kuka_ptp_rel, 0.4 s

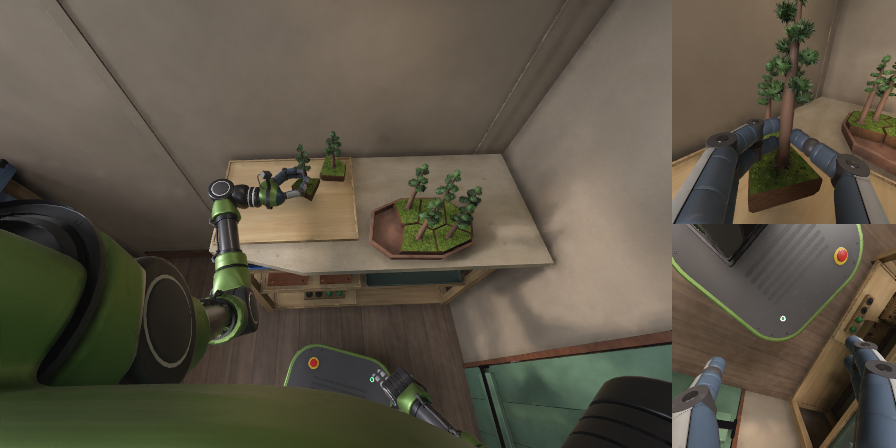R joints -52 -27 72 1 -74 2, 116 -173 527, 13 16 -98, 63 75 20, 126, tips 0 -75 146, 12 74 147, -12 74 147. L joints 29 10 84 88 -107 6, 605 248 985, 79 -60 -8, -61 -80 0, 8, tips 0 14 144, 12 -11 146, -12 -12 146. Torso joints 636. Camera 98 17 1626, 50 12 -86, 24 -97 0

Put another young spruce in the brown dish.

L: PTP_REL {A1 -10.64, A2 -9.32, A3 11.43, A4 -1.67, A5 18.03, A6 2.98}
L: GRIP(0.0)
